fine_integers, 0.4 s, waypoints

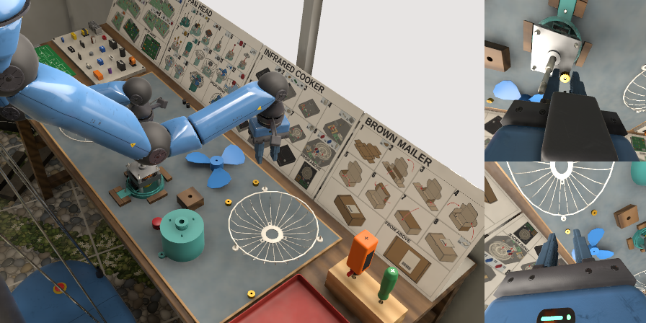R 621 -305 189, -1 0 -100, -93 36 1, 31. L 411 -21 101, 0 0 -100, -11 99 0, 24. Base. Camera -72 -1022 1131, 46 55 -70, 78 -62 3
62140,-30477,18939,17682,-25906,-56,3132,41107,-2133,10112,-1795,31356,2,2362,0,0,0

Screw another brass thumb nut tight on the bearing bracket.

62181,-30472,18861,17681,-25904,-57,3132,41069,-2130,10192,-15877,27101,4,2362,-3,-16,-4
